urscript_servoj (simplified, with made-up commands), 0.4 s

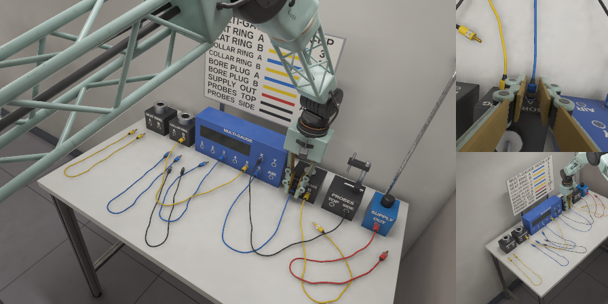R joints 15 63 73 0 45 -15, 950 -248 52, -1 0 -100, 0 100 0, 22. Torso joints 239. Base. Camera 193 -384 754, 70 37 -62, 52 -85 8
servoj([0.2628, 1.1042, 1.2750, -0.0017, 0.7776, -0.2602])
rq_move(223)
set_torso([0.239])
set_base([0.000, 0.000, 0.0000])

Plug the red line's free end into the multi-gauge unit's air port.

servoj([0.2780, 1.0696, 1.2960, -0.0026, 0.7781, -0.2215])
rq_move(217)
set_base([0.000, 0.000, 0.0001])
